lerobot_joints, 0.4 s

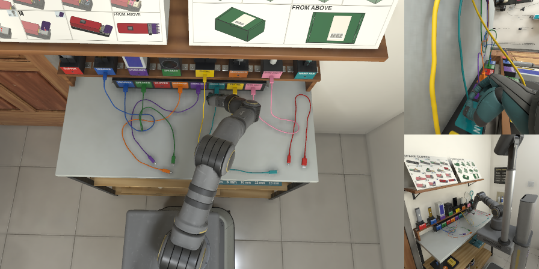R joints 16 65 -12 75 -94 -60 -10, 618 -90 30, 71 1 -70, -3 100 -1, 0, tips 14 31 91, 16 44 93, 5 36 56. Torso joints 578. Base. Camera 117 -52 1145, 29 1 -96, 2 -100 0
{"j1.pos": 16.4, "j2.pos": 64.6, "j3.pos": -11.9, "j4.pos": 75.0, "j5.pos": -93.6, "j6.pos": -59.8, "j7.pos": -9.8, "grip.pos": 0, "thumb_x.pos": 14.1, "thumb_y.pos": 31.0, "thumb_z.pos": 90.7, "index_x.pos": 15.7, "index_y.pos": 44.2, "index_z.pos": 93.1, "middle_x.pos": 5.5, "middle_y.pos": 36.5, "middle_z.pos": 56.3, "t1.pos": 578.2, "forward.pos": 0.0, "left.pos": 0.0, "turn_left.pos": 0.0}

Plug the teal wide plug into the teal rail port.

{"j1.pos": 16.2, "j2.pos": 65.9, "j3.pos": -12.0, "j4.pos": 72.5, "j5.pos": -94.0, "j6.pos": -59.8, "j7.pos": -8.3, "grip.pos": 1, "thumb_x.pos": 19.1, "thumb_y.pos": 55.0, "thumb_z.pos": 72.6, "index_x.pos": 21.7, "index_y.pos": 21.4, "index_z.pos": 71.0, "middle_x.pos": 5.5, "middle_y.pos": 36.5, "middle_z.pos": 53.9, "t1.pos": 578.2, "forward.pos": 0.1, "left.pos": 0.0, "turn_left.pos": 0.0}
